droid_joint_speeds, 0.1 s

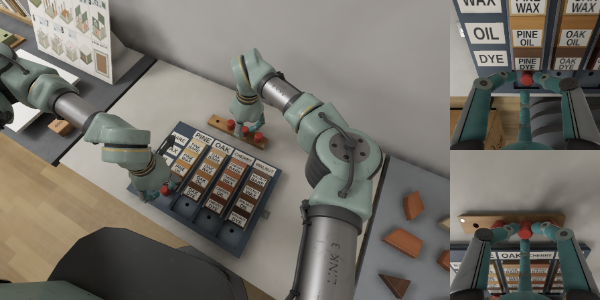R joints 87 7 -98 60 -119 98 -27, 602 -30 47, 0 0 -100, -64 -77 0, 25, tips 0 -20 147, 18 11 146, -18 10 146. L joints 93 34 -106 135 -128 94 4, 341 125 60, 1 0 -100, 35 -94 0, 32, tips 0 24 146, 21 -12 146, -20 -12 146. Torso joints 386. Base. Camera 212 -118 655, 43 17 -88, 34 -94 -2

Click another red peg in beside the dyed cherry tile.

[0.00, 0.00, 0.00, -0.01, 0.00, 0.00, -0.01, 0.85, 0.000, -0.017, 0.001, 0.020, 0.008, 0.001, 0.009, -0.005, 0.000, 0.25, 0.48, -0.07, -0.32, 0.30, -0.06, -0.82, 0.72, 0.000, 0.000, 0.000, 0.000, 0.000, 0.000, -0.008, -0.002, 0.010, 0.000, 0.000, 0.000, 0.00]
